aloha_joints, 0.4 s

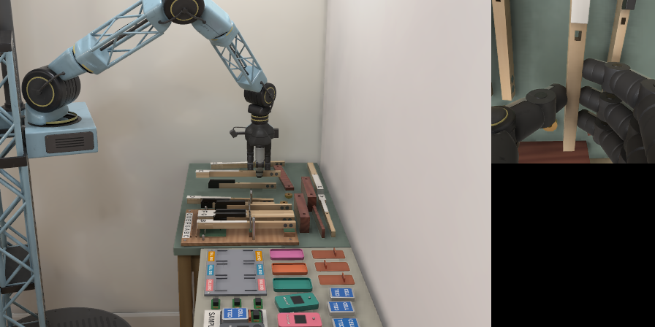R joints 32 53 38 103 -45 39 -41, 726 -34 93, 2 5 -100, 31 95 6, 7, tips 0 -16 175, 30 15 178, 0 14 178, -30 14 178. Torso joints 582. Camera 5 -2009 833, 30 90 -32, 95 -32 0
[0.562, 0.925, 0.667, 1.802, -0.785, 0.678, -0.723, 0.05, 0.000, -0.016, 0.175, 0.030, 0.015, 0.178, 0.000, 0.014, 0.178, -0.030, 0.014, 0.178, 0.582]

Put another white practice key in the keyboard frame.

[0.758, 0.879, 0.748, 1.815, -0.740, 0.752, -0.904, 0.00, 0.000, 0.012, 0.160, 0.030, 0.000, 0.171, 0.000, 0.000, 0.172, -0.030, -0.003, 0.171, 0.581]
